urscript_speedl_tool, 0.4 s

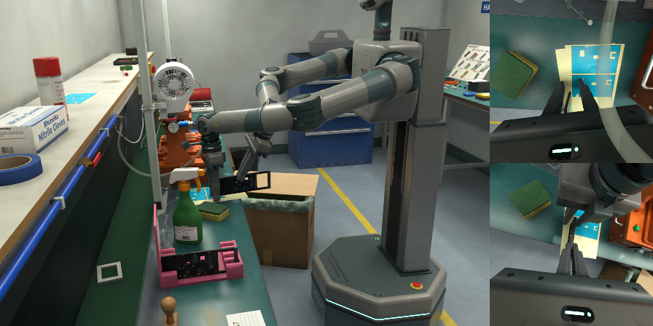R -34 554 1435, -45 89 8, -23 -21 95, 5. L -126 618 1422, 2 100 -2, -32 2 95, 35. Base. Camera 632, -1 33 94, 100 3 0

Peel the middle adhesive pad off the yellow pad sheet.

speedl(in_tool([0.000, 0.000, 0.000, 0.00, 0.00, 0.00]), a=5) # right
rq_move(255) # right
speedl(in_tool([0.000, 0.000, 0.000, 0.00, 0.00, 0.00]), a=5) # left
rq_move(185) # left
set_base([0.000, 0.000, 0.000])
